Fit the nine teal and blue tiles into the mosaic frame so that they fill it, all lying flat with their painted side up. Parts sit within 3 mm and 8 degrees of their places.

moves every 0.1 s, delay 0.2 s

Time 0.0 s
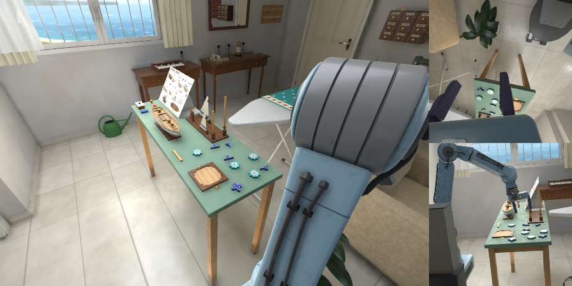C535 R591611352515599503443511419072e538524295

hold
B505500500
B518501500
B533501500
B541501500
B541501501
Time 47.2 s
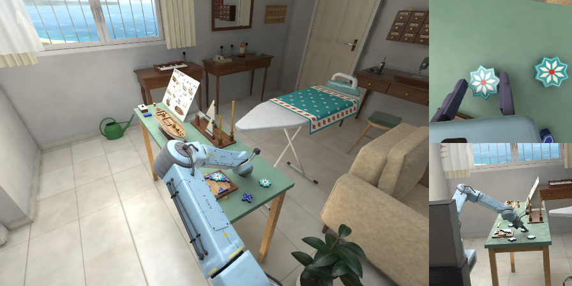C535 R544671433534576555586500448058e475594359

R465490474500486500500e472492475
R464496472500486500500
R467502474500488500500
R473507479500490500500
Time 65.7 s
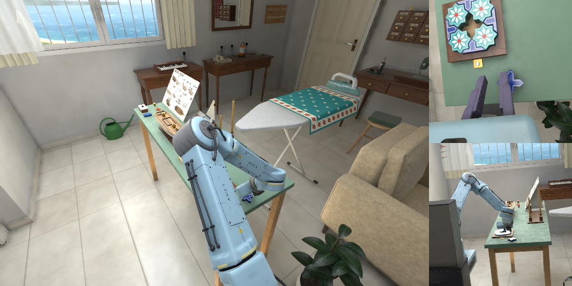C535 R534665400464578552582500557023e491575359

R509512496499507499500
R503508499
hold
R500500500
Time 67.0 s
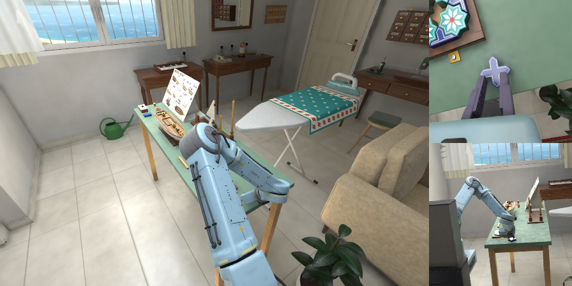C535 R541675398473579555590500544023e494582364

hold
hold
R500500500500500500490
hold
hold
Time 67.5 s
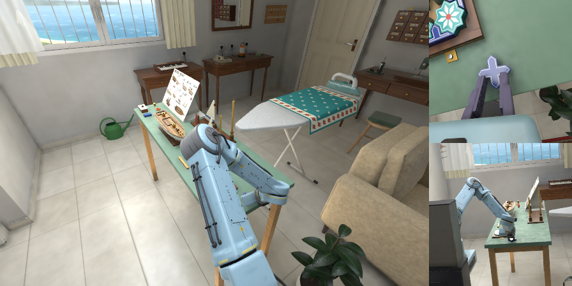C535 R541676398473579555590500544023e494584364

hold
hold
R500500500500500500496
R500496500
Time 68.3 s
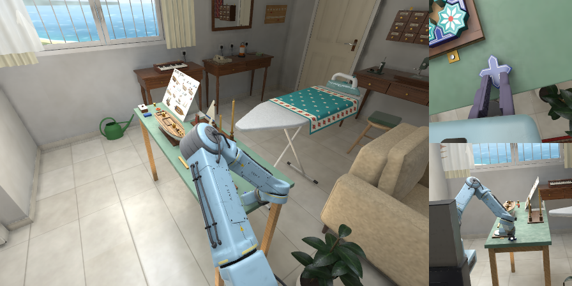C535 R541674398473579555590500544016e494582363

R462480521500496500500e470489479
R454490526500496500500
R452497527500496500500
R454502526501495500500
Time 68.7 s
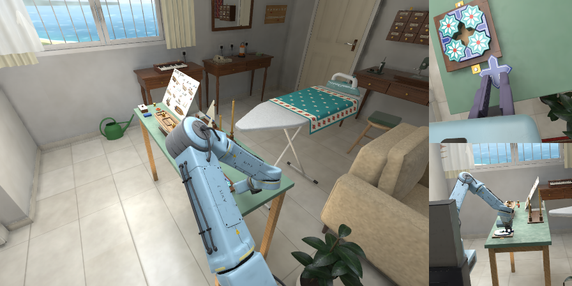C535 R530663404470579554588500548016e485574355

R457508523501496500500
R470513517500497500500
R486516508
R497514502
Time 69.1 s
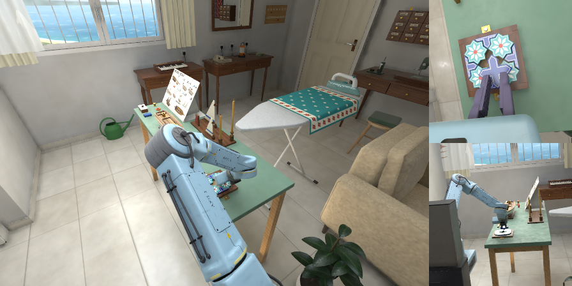C535 R510664415467579552585500553016e474576350

R500507500e498508503
hold
hold
R500500500
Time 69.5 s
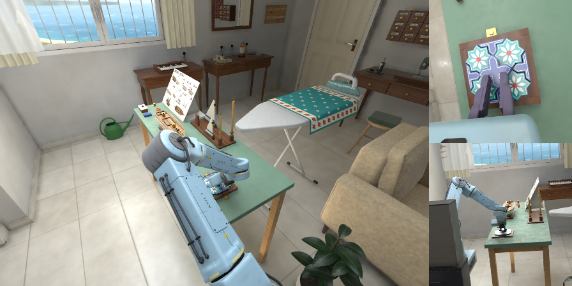C535 R507669417466579552584500555016e473581351

R499501499500501500500
R499503499500503500500
R499504499
R500505499
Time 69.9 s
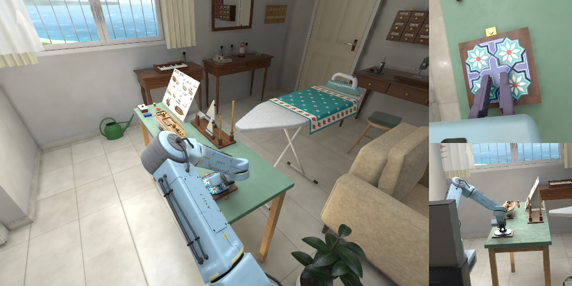C535 R507670417467579552584500554016e472581351

R500506500500501500500
R501508500
R500507500
R501504500
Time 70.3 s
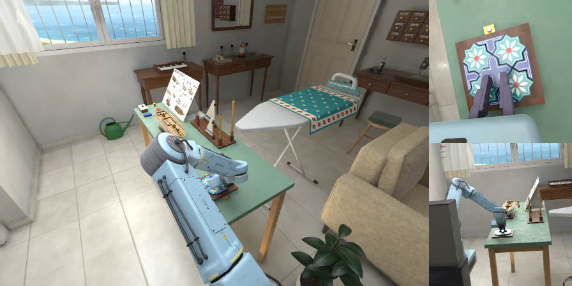C535 R506672416468579553586500552016e471583351

R500501500
hold
hold
R500500500500500500510
R500500500500500500505
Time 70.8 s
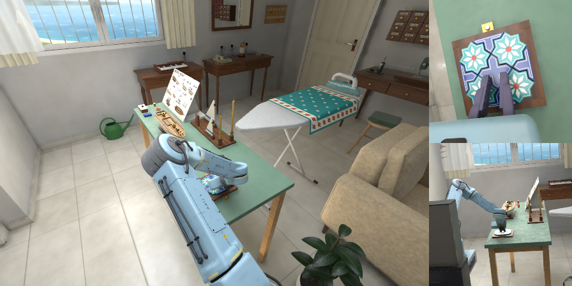C535 R507674416468579553586500552016e471584352

hold
hold
R500498500
R500495500
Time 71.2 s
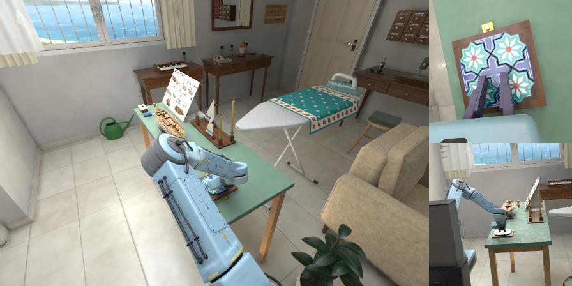C535 R507674416468579553586500552021e471584352

R501485500
R501471500
R502458498500500500540
R503453494500500500540e503467480
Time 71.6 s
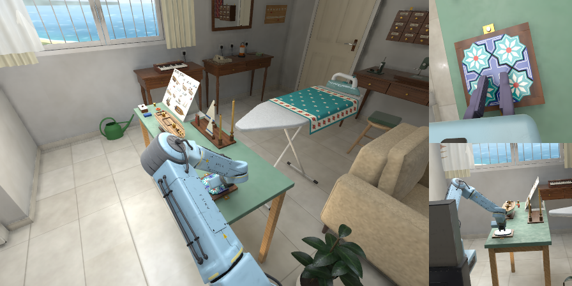C535 R507671416468579553586500552021e472582351

R506461490500500500540e503473482
R508479486500500500540
R507493488500500500540
R503498494500500500540
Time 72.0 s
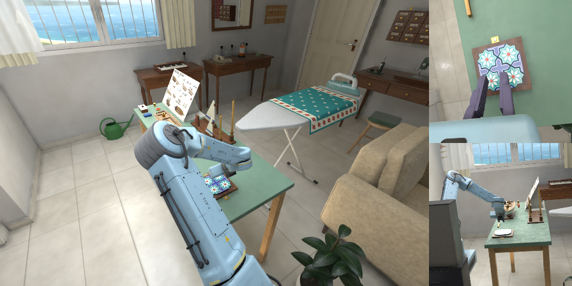C535 R508653414468579553586500552021e473569343

R501499499500500500540
R500500500500500500535
hold
hold
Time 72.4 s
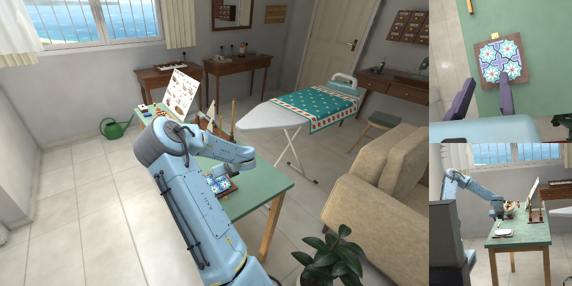C535 R510651411468579553586500552051e474566341

hold
hold
hold
hold
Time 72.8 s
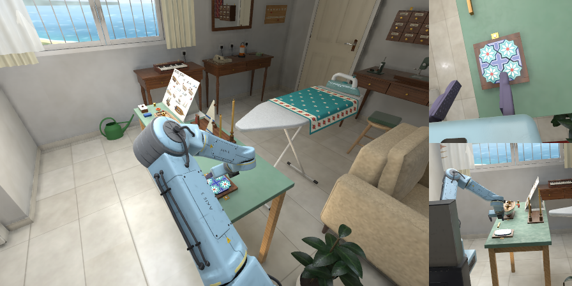C535 R510651411468579553586500552072e474566341

hold
hold
hold
hold
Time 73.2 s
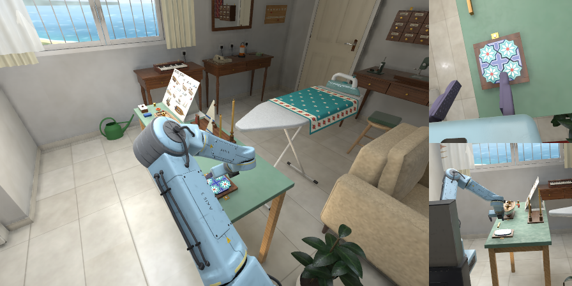C535 R510651411468579553586500552072e474566341

hold
hold
hold
hold
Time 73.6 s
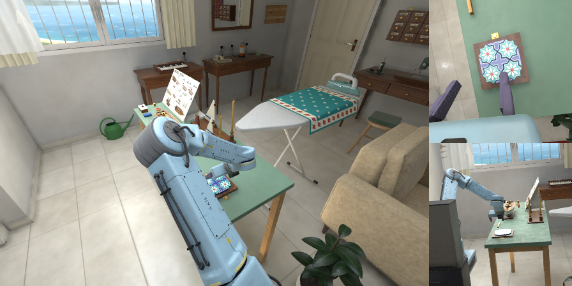C535 R510651411468579553586500552072e474566341

done
